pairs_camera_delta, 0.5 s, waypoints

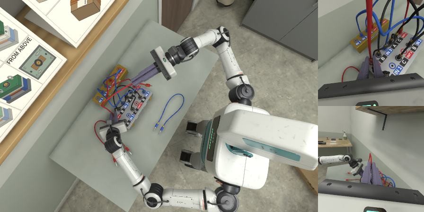R -101 -102 716, -85 51 16, -48 -86 19, 5. L -265 52 995, -22 -48 85, 95 -31 6, 13. Base. Camera 1085, 0 -22 -97

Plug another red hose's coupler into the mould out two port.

R: position x=-5 y=-1 z=+3 rotation rx=-0.1 ry=+0.3 rz=-0.1 grip=-4 | L: position x=+0 y=+13 z=+40 rotation rx=-3.4 ry=+2.0 rz=-0.6 grip=-13 | base forward=+0 left=+0 turn_left=+0.0
